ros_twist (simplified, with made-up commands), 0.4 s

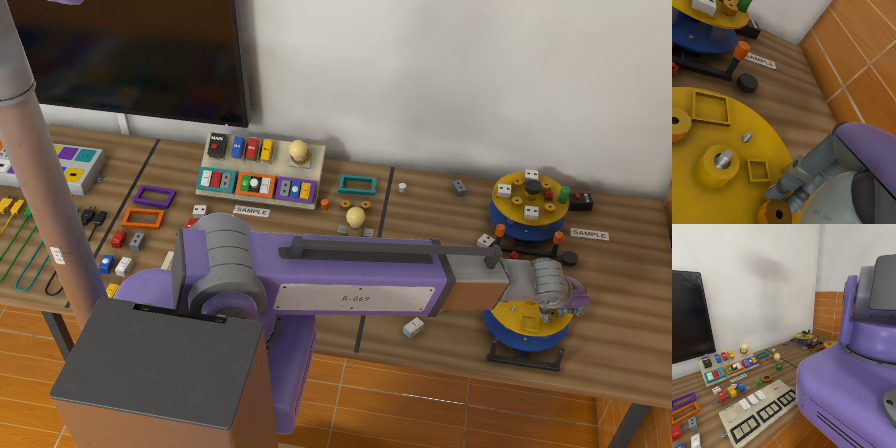R 357 -561 100, 0 1 -100, 77 -64 -1, 17, tips 14 30 122, 24 62 123, 6 63 123, -8 29 70, -17 30 61. Base. Camera -623 -305 1312, 68 13 -72, 19 -98 0

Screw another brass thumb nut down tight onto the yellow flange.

twist: {linear: {x: 0.001, y: 0.002, z: -0.002}, angular: {x: 0.02, y: 0.00, z: -1.70}}
gripper: {position: 0.002}
thumb: {thumb_x: 0.000, thumb_y: 0.000, thumb_z: 0.000}
index: {index_x: 0.000, index_y: 0.000, index_z: 0.000}
middle: {middle_x: 0.000, middle_y: 0.000, middle_z: 0.000}
ring: {ring_x: 0.001, ring_y: -0.001, ring_z: -0.012}
little: {little_x: -0.001, little_y: 0.001, little_z: -0.008}
cmd_vel: {linear: {x: 0.000, y: 0.000}, angular: {z: 0.000}}
